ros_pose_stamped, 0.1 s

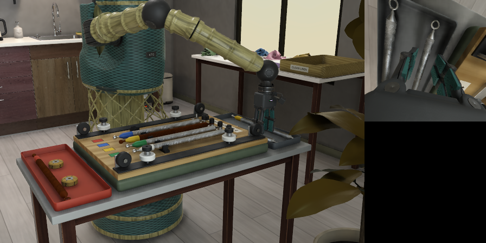R 884 79 60, 0 -1 -100, -5 -100 1, 44. Base. Camera 1875 -1136 556, -75 60 -29, 62 78 -1
pose: {position: {x: 0.8835, y: 0.0788, z: 0.0604}, orientation: {x: 1.000, y: -0.027, z: -0.001, w: 0.003}}
gripper: {position: 0.0440}
base: {forward: 0.0000, left: 0.0000, turn_left: 0.000}

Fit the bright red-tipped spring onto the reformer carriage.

pose: {position: {x: 0.8836, y: 0.0788, z: 0.0558}, orientation: {x: 1.000, y: -0.029, z: -0.001, w: 0.003}}
